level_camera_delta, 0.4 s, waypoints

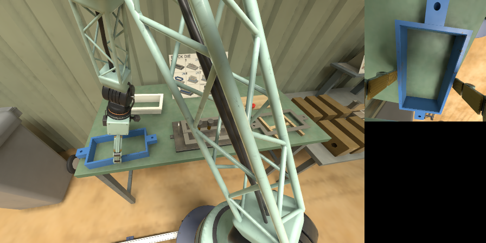R -332 614 381, -31 95 -8, 24 0 -97, 176. Base. Head -11 48. Camera 648, 0 74 67, 100 0 0

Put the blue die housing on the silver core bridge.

R500500500500500500472 B500500500
